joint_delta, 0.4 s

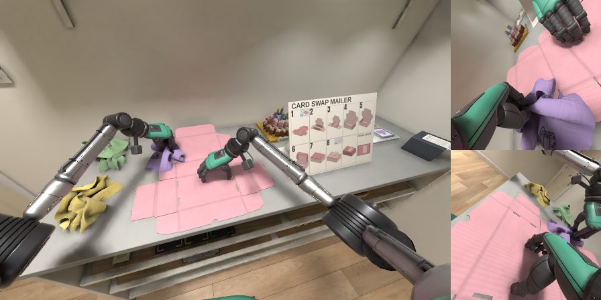R joints 52 21 -45 81 72 -78 -53, 520 -16 16, 3 1 -100, 0 100 1, 82, tips 16 -2 124, 21 93 125, 4 96 125, -12 94 122, -28 93 108. L joints 58 29 -35 69 65 -62 -57, 679 191 65, 34 10 -93, -42 91 -6, 0, tips 15 -47 122, 23 -57 127, 2 -51 125, -12 -47 122, -27 -49 109. Torso joints 230. Base. Head -6 33. Camera 148 -8 489, 75 -9 -66, -10 -99 1

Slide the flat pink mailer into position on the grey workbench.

R493501497488495506498499t507499501i500500500m499495502r500501500l500501499 L505500500504500493506500t506467479i495530485m503512493l500500500 B500500500 E501500
